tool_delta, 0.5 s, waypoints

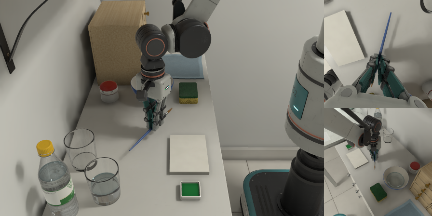R -38 591 750, 0 100 0, -84 0 54, 8. Camera 647, -2 59 81, 100 3 0

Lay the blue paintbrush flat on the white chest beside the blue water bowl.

R469522499500499571492
